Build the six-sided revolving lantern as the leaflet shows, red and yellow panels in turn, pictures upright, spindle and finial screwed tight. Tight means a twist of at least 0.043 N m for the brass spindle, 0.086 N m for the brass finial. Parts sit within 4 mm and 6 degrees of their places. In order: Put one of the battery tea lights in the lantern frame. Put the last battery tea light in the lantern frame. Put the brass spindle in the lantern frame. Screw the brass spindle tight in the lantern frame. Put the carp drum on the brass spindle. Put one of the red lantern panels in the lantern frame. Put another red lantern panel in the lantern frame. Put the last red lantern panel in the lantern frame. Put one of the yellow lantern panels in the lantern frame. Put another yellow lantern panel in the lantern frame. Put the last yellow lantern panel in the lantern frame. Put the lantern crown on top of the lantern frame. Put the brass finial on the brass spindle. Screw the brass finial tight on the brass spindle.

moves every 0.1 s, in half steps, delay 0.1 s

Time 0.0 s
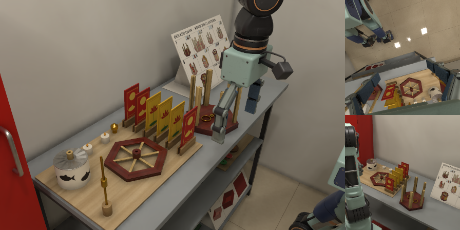C533 R541596388499600500439500421138e621492400

hold
B503502500
B512508500
B524517500
B535524500
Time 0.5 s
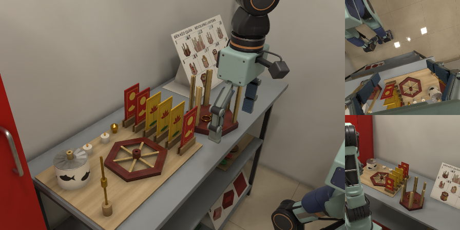C533 R537596389499600500439500421138e619492400

B543529500
B545530500
B544530500
B539527500
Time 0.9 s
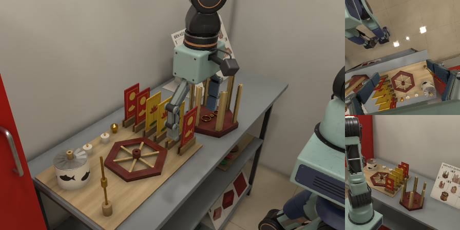C533 R514596390499600500439500421138e598492401

B531522500
B521514500
B509506500
hold
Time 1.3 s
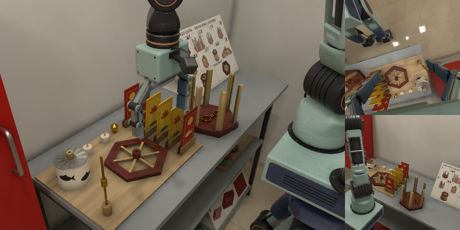C533 R499596391500600500438500421138e580492402

hold
hold
hold
hold
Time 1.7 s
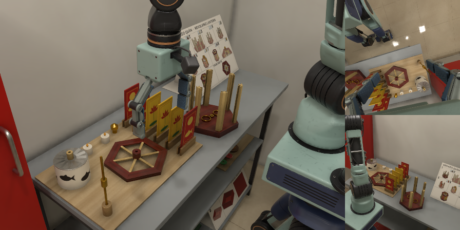C533 R500596391499600500439500421138e581492402

hold
R490510515500496500500
R477522533500492500460
R461534552500488500460
R450544569500482500460
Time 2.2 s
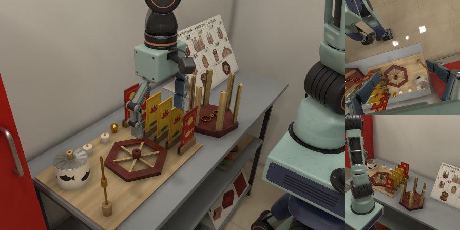C533 R496599396500600500442500419135e575494402

R445550576500476500460
R443550578500472500460
R443550578500470502460
R445552578500468502460
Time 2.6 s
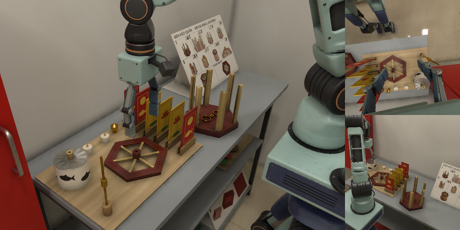C533 R484610412500600500458500409082e560500405

R445552578502466502471
R443550576502466502500
R443550580502466502500
R443550578500466502500
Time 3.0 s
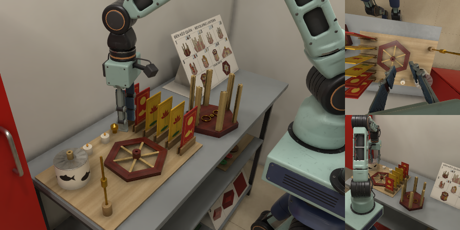C533 R473620427500600500480500402046e548507411

R443552578500468502500
R443552578502470502500
R443552578502472502500
R444552574500474502500
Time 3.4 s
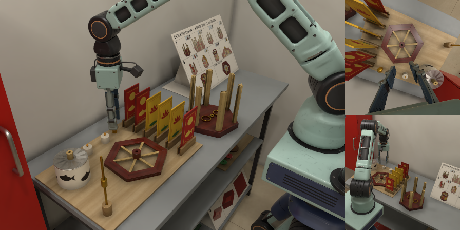C533 R461631445501600500504500400046e535520422

R451550563500480502500
R461546551502486502500
R477536529502492502500
R491526509
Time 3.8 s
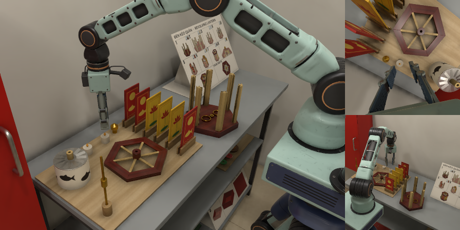C533 R450643460501600500520499402046e525538433

R496514499
hold
R500500500
hold
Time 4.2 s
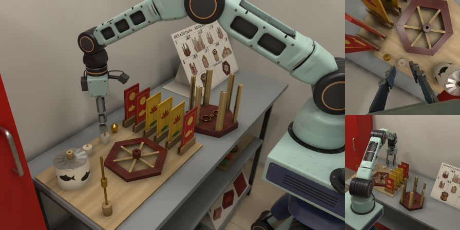C533 R449646460500600500521500402046e524539433

R500502500
R500516500
R502532502
R502548502
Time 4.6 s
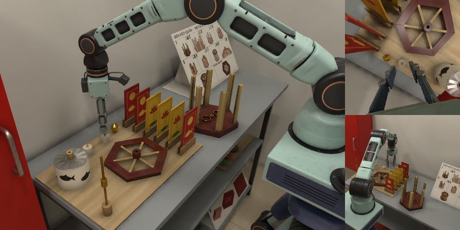C533 R450648460500600500520500402046e524540433

R502552502
R500544500
R500526500
R500512500
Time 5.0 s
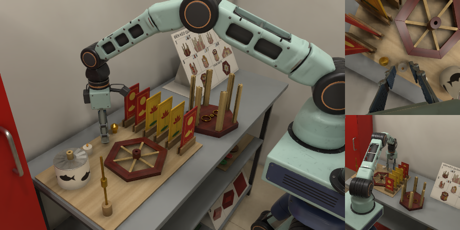C533 R450658461500600500520500402046e522545434

R500504500
hold
R500500500502500500476
hold
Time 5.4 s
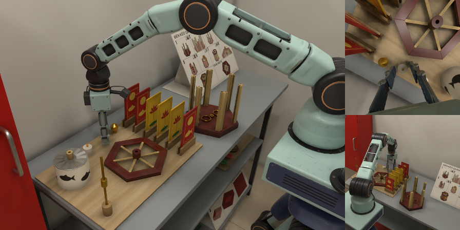C533 R450659461500600500520500402044e522546434

hold
hold
hold
hold
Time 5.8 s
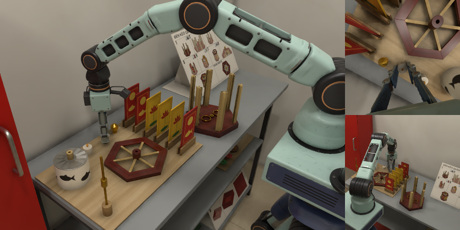C533 R450659461500600501520501402029e522546434

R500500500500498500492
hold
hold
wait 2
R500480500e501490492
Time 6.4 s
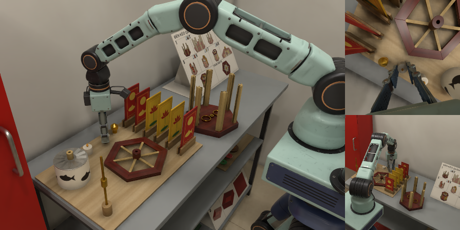C533 R450659461500600501521501402028e522546434

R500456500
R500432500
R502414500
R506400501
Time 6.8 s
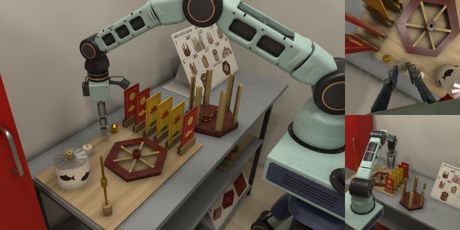C533 R450648461499600501521501402030e524541432

R514396504
R527398510498500498500
R542406517
R561418526498498500500
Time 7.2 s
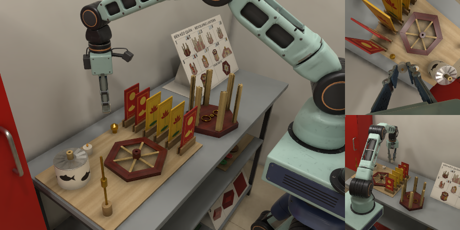C533 R455623463500600501522501402028e533525431

R576436532498496500500
R587456536500496498500
R595474540500496498500
R601486543498496498500
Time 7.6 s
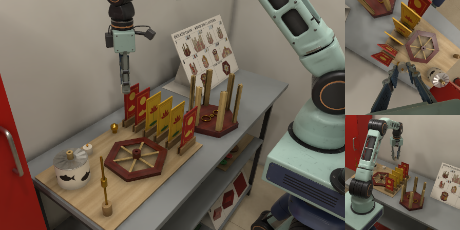C533 R471613470499600501524501403028e544514432

R601492543498494498500
R599494542500494498500
R601494543500494498500
R601494543500494500500
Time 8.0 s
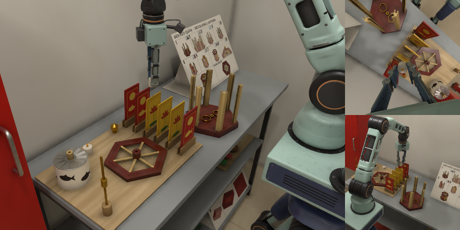C533 R496611480499600500529500404028e561503434

R601494543
R601494541500496498500
R601494541500494498500
R601494543500494498500
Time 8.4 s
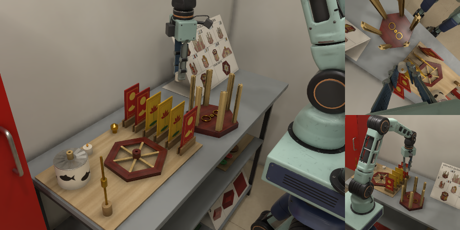C533 R515610488499600500532501405028e570499434

R599494542500496498500
R597496542500496498500
R595496542500496500500
R587500536
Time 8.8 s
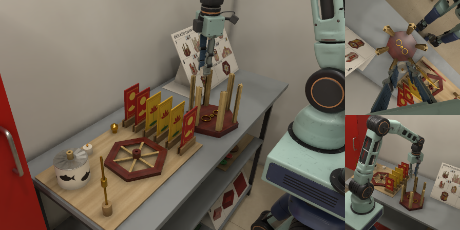C533 R537609498500600501536501407028e579496434

R572502530500498498500
R551504520500498498500
R530506513
R513504506
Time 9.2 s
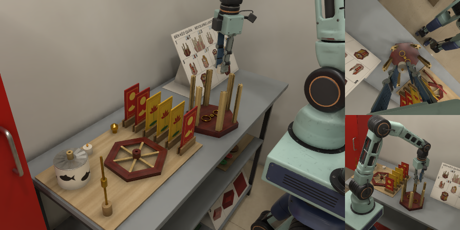C533 R551610504499600500537501407028e584495435

hold
hold
hold
R500522500
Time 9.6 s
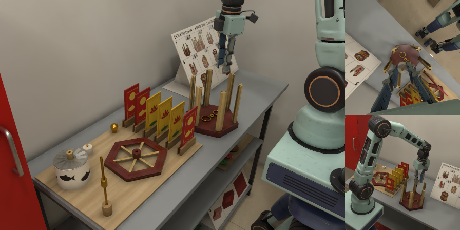C533 R552610504500600500537501407028e584495435

R502546500e479510517
R504576501
R504594501500502500500
R504604501
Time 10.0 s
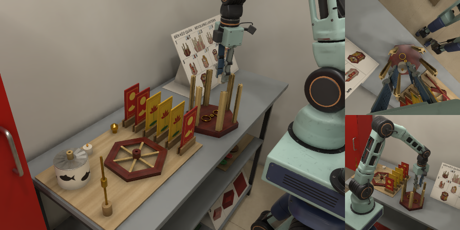C533 R553622504500600500537500407028e580497439

R502604502
R500594500502500500500
R502580500
R500556500502500500500
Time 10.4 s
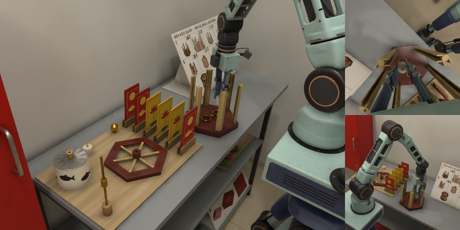C533 R553644504500600499536499407028e573505451

R500536500
R500516500
hold
hold
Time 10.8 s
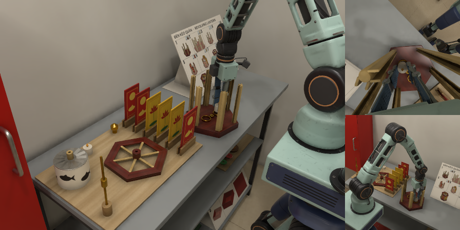C533 R553651504500600500536500407028e571509456

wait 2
R500502498
R500506498
R500510498
R498512498
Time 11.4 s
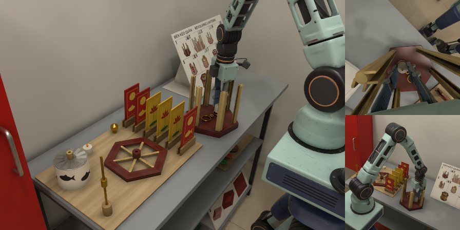C533 R553652504500600500536500407028e570510457

R498510500
R500510500
R500510500
R500510500
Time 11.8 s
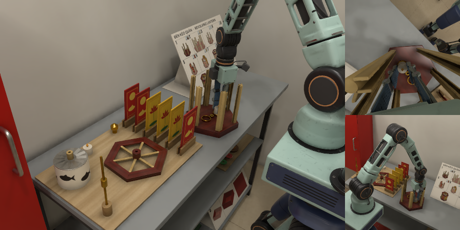C533 R553655504500600500536500407028e570511458

R500510500
R500500500
hold
hold
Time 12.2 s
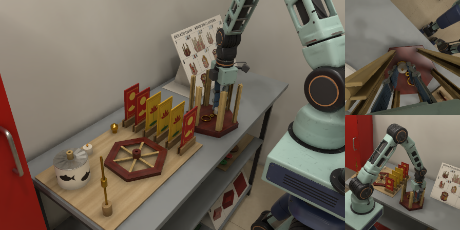C533 R553655504500600500536500407028e570511458

hold
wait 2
R500500500500500500514
hold
hold
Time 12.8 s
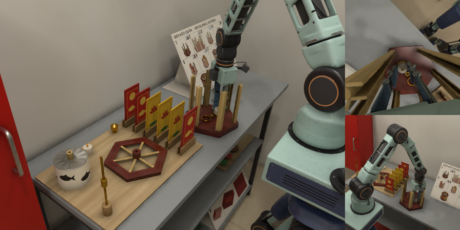C533 R553655504500600500536500407035e570511458

hold
hold
hold
R500482500
R500458500
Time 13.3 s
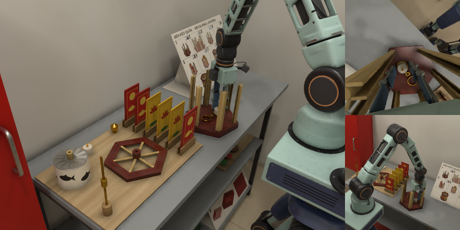C533 R553654504500600500536500407043e570511458

R500434498
R500416500500500500503
R494404497
R485400494498500500500
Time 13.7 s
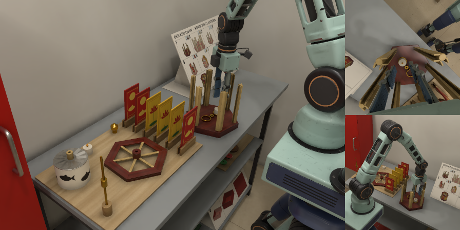C533 R553639504500600501536501407045e574504450

R468406485
R453412476498500502500
R434430467497500504500
R420448459497500504500
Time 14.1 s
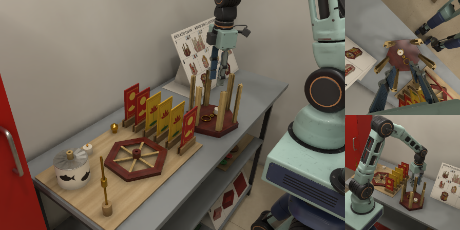C533 R545619500499600500536501407046e580497438

R410472455497500504500
R406488453497500504500
R404500452497500506500
R404504452497500506500
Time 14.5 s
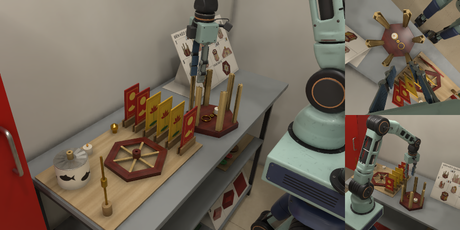C533 R523613488495600499536500407046e576497433

R405506450497500506500
R405506450497500506500
R403506450497500508500
R404506452499500508500
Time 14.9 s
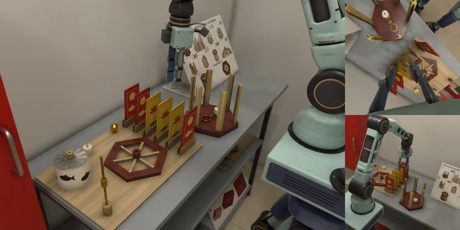C533 R505614479492600497536500407046e570499433

R404504452499500508500
R406504453497500506500e455520493
R404506452497498506500e451524490
R405506450499498508500
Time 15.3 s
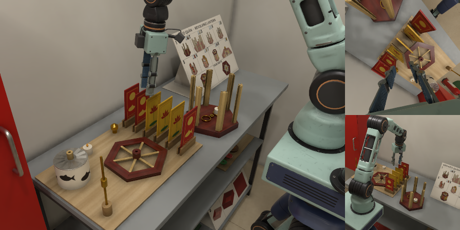C533 R484615468488599495536500407046e560503432

R407506451499500508500
R404506452
R404514452499500506500
R406524453499500506500
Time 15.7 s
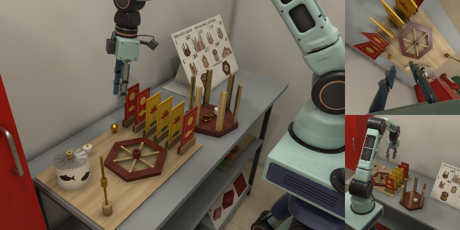C533 R462617457485599494536500407046e549510431

R416538456499500506500
R423556461499500506500
R438576470
R455588479
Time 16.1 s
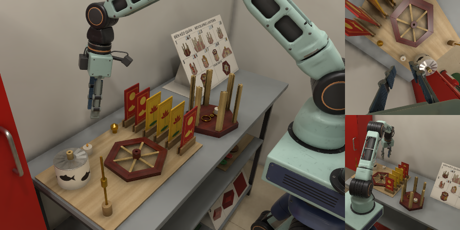C533 R445627448482598493536500407046e536521429

R474586488
R488574496
R498554500
R500534502500500502500
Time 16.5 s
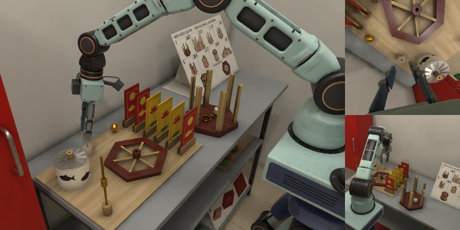C533 R439644445481598493536500407046e527533429

R502516500
R502506500
hold
hold
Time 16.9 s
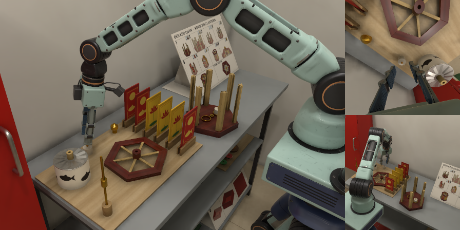C533 R439647445481598493536500407046e526535430

R498514502
R498530502
R498544500
R498546500
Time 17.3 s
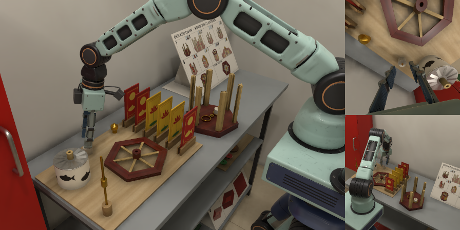C533 R439652445481598493536500407046e525537431

R500538500
R500526500
R500512500
hold
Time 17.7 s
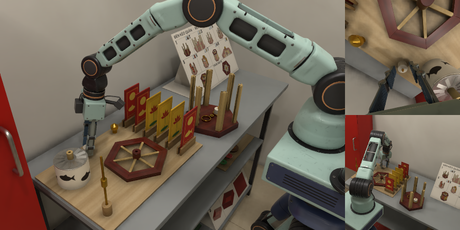C533 R439659445481598493536500407046e523542432

hold
R500500500500500500476
hold
hold
hold
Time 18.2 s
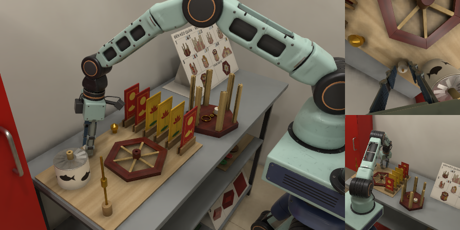C533 R439659445481598493536500407036e523542432

hold
hold
R500500500500500500492
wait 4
R500480500
R500458500
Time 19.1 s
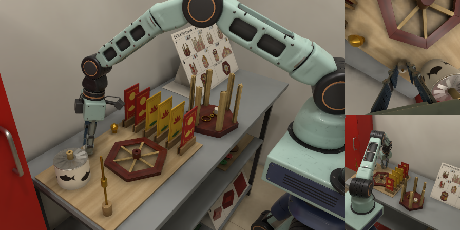C533 R439659445481598493536500407028e523541431

R506432503
R513418506e526450490
R522406512e536440492
R536404516e545436497
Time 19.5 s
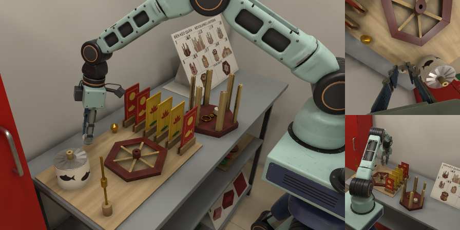C533 R440646446480598493536501407028e527533430

R551412524498498498500e552436504
R564424531498496498500
R577438537
R585452540500496500500
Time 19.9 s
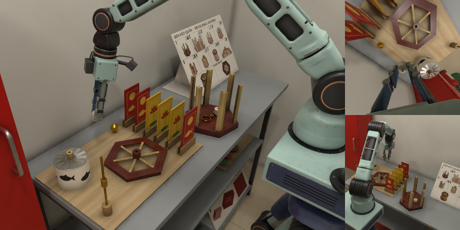C533 R451626451480598492538500407028e539519431

R588462543
R592470543498496498500
R594474544498496498500
R594476546498496498500
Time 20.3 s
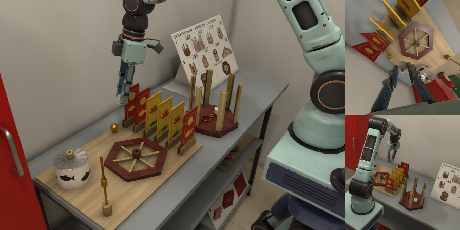C533 R473617461480598492540501409028e558505433

R596474546500494498500
R594474544500494498500
R592474543
R594474546498496498500
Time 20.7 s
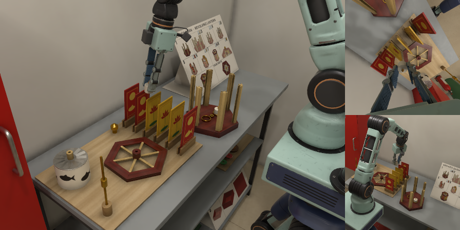C533 R491612470480598491543501410028e568499433

R594474546498494498500
R594476544
R594478544500496498500
R596484546500496500500
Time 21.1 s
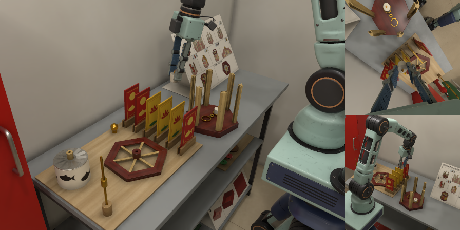C533 R512606480481598490546500411028e579495432

R594502546500496500500
R590524545
R573552536500498498500
R558576528
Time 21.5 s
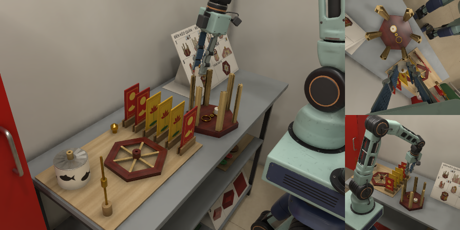C533 R532606490481598490549500413028e586494432

R538596516
R519602509
R506604503
R502604500e464538557
